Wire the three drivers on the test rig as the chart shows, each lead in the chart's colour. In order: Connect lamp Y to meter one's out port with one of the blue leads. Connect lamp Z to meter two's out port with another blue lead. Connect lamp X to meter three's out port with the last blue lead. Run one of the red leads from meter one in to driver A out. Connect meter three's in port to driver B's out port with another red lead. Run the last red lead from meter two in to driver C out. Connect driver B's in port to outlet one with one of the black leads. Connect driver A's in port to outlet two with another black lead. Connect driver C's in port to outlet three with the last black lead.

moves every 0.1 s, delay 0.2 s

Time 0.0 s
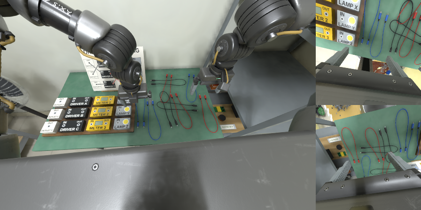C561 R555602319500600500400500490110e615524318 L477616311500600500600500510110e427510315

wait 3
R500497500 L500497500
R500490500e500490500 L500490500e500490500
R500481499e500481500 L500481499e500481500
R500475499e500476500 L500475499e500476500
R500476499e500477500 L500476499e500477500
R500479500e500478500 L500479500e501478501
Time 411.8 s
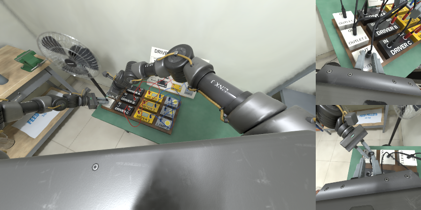C561 R420644347430571508512500599026e523566324 L408670349566564539550500414027e360577277

R511499497 L500496498
R516495495 L498491497
R524484495 L495481496
R527473494500499501500 L494472495
R526460495501497501500 L490464493
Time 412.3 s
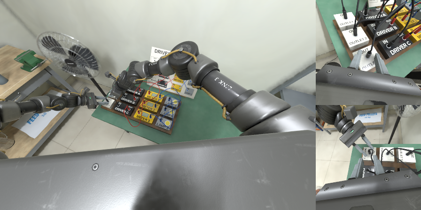C561 R424644346430571508512500599029e527565326 L408669349566564539550500414038e359576276

R522453494502496500500 L488459490500499500503
R524452493502494498500 L485455487501497501500
R531457491501493495505 L484452485501495502500
R544467488500493491500e528452503 L486450486500496504500e483469468
R554477486499494488509 L488449489498498505500e488469476
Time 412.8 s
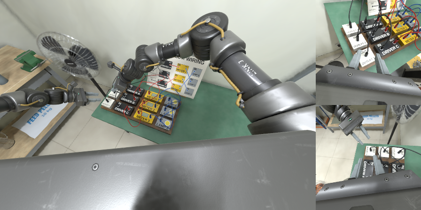C561 R436625344430571507507497600029e541548332 L402651345565564541552501415041e351564266

R562486485498495486500 L491452495495502507500
R564490485497496485500 L493457499492504508500
R565492485497498485500 L495467502492505507500
R563492486497499485500 L497479502494504505500
R564492485498500485500e528468490 L498490502
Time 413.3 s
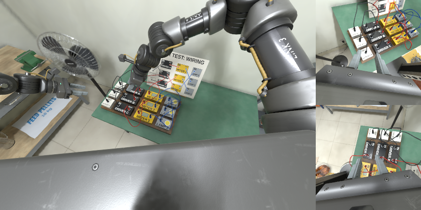C561 R462614337444583500497498600040e557527333 L396627341557572539554503416041e346550256

R564492485498500485500e526470489
R564492484498501486500e527471487
R564491485498502486500e527472486
R565492485499503486500e527474485
R565491486499504486500e527476484 L502499500
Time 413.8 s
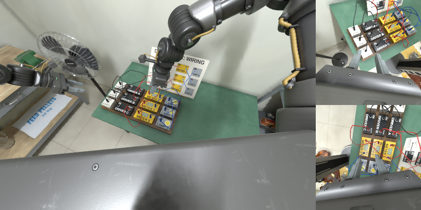C561 R497609329468595497498502600040e572512328 L395622341555577533551500414041e347546259

R564492486499504487500e527478483
R563491486500505487500
R562491486501505488500
R559491486501506488500
R544494489501505491500e523497490
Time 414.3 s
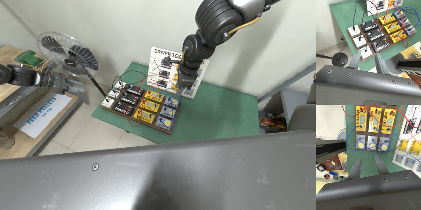C561 R528604322489599499506502600040e586500320 L395621341555577533551500414041e347546259

R530496493500503493500e516501495
R515498497
R505499500
L499500500
hold
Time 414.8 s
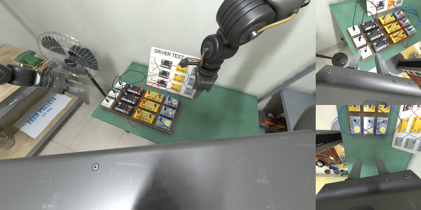C561 R544602319499600500511500599040e596498315 L395621341555577533551500414041e346546259

hold
hold
hold
R502500500
hold
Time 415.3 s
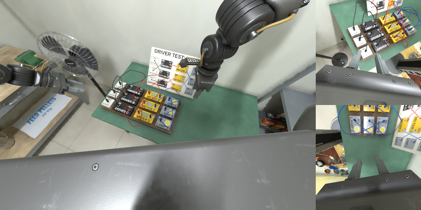C561 R545602319500600500511500599040e596498315 L395621341555577533551500414041e347546259

hold
hold
hold
hold
hold
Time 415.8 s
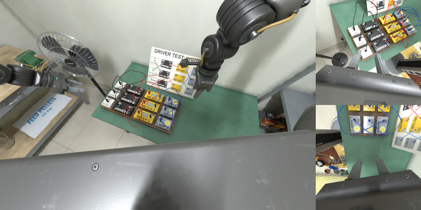C561 R545602319500600500511500599040e597498314 L395621341555577533551500414041e347546259

hold
hold
hold
hold
hold
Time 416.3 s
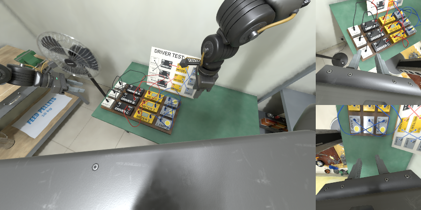C561 R545602319500600500511500599040e597498314 L395621341555577533551500414041e347546259

done
